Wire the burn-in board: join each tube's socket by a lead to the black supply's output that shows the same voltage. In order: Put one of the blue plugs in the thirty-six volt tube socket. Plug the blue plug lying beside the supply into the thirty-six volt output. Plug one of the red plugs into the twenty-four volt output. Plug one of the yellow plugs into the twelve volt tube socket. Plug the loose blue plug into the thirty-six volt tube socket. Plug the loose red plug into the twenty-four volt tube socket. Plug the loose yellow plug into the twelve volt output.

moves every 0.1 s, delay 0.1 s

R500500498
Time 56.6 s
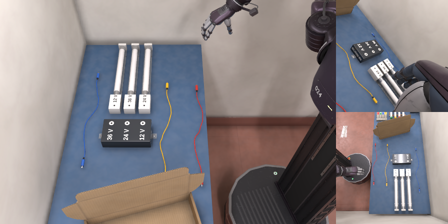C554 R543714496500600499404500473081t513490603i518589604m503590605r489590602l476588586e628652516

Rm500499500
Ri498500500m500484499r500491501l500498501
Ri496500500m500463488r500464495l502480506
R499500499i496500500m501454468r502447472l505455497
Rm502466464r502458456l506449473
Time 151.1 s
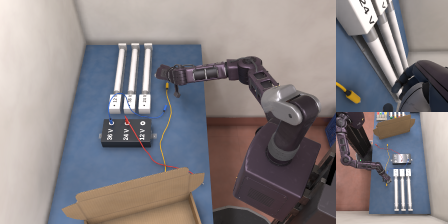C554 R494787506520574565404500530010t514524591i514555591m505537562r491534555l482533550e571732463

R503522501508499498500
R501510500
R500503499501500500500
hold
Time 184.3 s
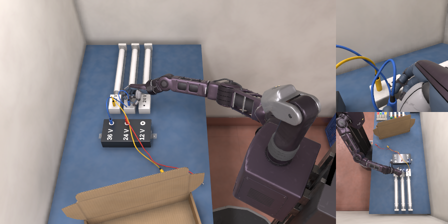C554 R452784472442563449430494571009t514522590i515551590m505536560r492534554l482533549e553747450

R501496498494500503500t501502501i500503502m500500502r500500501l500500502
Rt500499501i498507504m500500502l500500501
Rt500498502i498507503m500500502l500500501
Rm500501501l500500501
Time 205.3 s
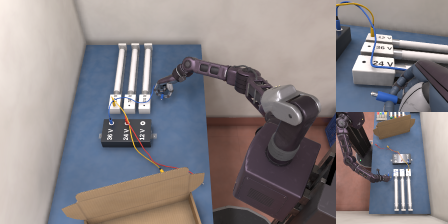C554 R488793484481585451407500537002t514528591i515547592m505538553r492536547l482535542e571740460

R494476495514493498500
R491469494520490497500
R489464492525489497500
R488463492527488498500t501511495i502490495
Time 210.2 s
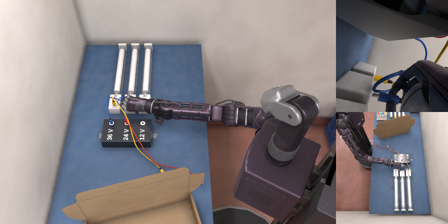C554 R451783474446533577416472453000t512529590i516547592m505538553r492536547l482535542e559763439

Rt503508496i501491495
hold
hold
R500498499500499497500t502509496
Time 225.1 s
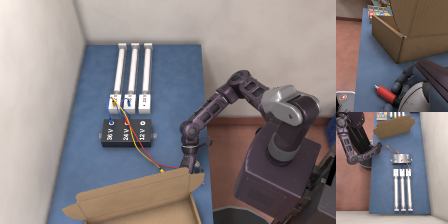C554 R524802390543586472446500416011t515523590i514556591m505536562r492534555l482533550e566742458

Rt499501500
hold
Rt499505500i500495500
R500501499t500505500
hold
Ri500495500
hold
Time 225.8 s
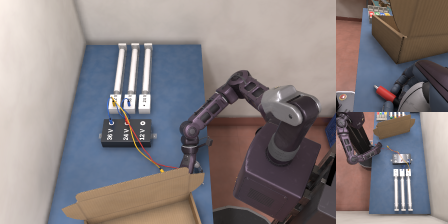C554 R524802390543586472446500416005t515527590i515551591m505536562r492534555l482533550e566742458

Rt499497500i501495500
R501501500t499500499i500498499
Rt500507497i501493496m500500498r500500498l500500499
R501499500t501514493i502488492m500500497l501500498
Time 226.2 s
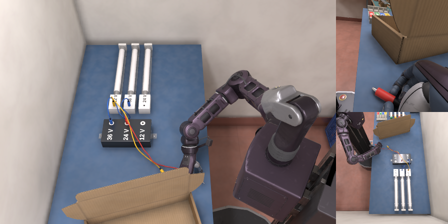C554 R524802390543586472446500416003t515527590i515548591m505536562r492534555l482533550e566742458

R500495499r500500497
R500490499t501507498i500494497m500500497l501500498
R500485499t502504499i498496498r500500498l500500498
R500482499m500500497r500500498l500500498
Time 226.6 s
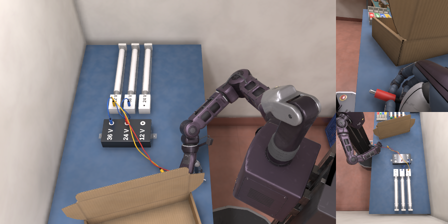C554 R524799390543586472446500416001t514528590i516548591m505536558r492534552l483533547e566741459

R499480499r500500498l500500498
R499484499t501507497i501493497m500500497r500500498
R500491499r500500498l500501498
hold
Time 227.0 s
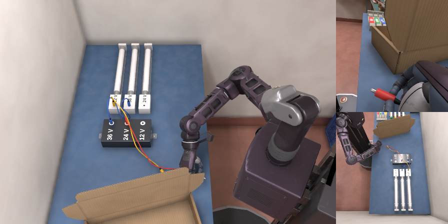C554 R524793390543586472446500416001t515528590i515548591m505536554r492533549l482533545e567738460

Rm500501498r500501498
hold
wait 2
R497493504502501502500t502508497r499501499l500501499
R493484510504502505500
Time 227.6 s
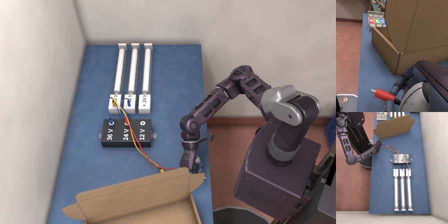C554 R524792390543586472446500416002t515528590i515548591m505537553r492535547l482534543e567737461

R485471522507504510500
R479462532510505515500e513468514
R473458540513507518500
R470459545515507518500
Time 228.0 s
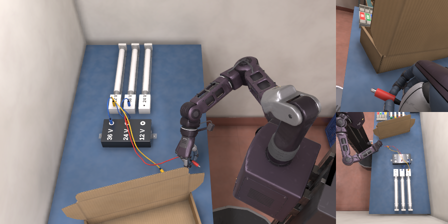C554 R516779402525595482440500420002t515529590i515548591m505537553r491535547l482535543e571726465

R467462548516507518500
R466464550516507518500
R466466549516507518500i502492496r500501500
R467467549516507517500i501493497
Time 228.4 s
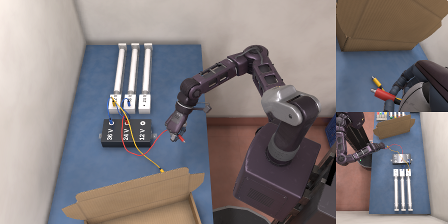C554 R502765422500600501432501426002t515529590i516548591m505537553r491535547l482535543e576718468

R466466550517507517500t502507497e502482502
R466467549518507516500t502509496i501491495
R466467549518507516500t502511495i502490494
R466470548518507516500t502512494i503489493
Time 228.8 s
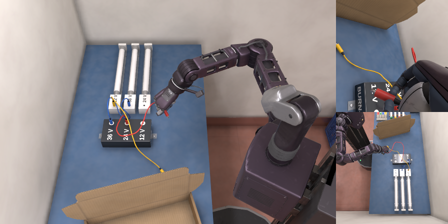C554 R488752443480595525425502434001t516529590i515548592m505537553r491536547l482535543e576712468

R468480546519507515500t502514493i503487492
R470496541520507515500t501516492i503485490
R475523534520507514500t501516491i503484489
R479546528520507514500
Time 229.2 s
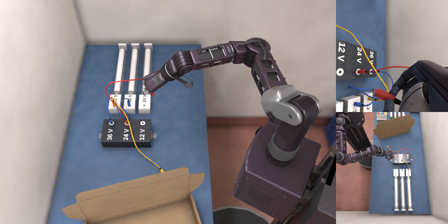C554 R476749461466579550419502442001t514529590i516548592m505537553r491536547l482535543e573713468

R483560523520506513500
R485562520520506512500
R488557514517505510500
R492548509512504508500
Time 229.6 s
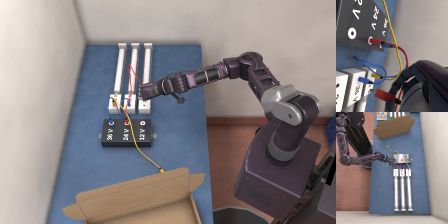C554 R470771471461558571414503450001t514529590i516547592m505537553r491536547l482535543e571730464

R496534504507502504500
R499523501
R500511499t503514492i502486491
Rt502509496i501490495
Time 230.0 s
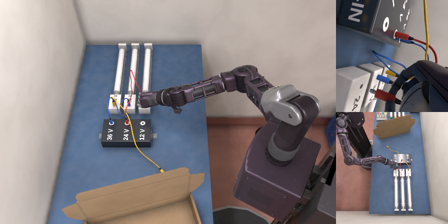C554 R468781473460552575413504451001t514529590i516547592m505537553r491536547l482535543e569738461

Rt502507497i501492496
hold
hold
hold
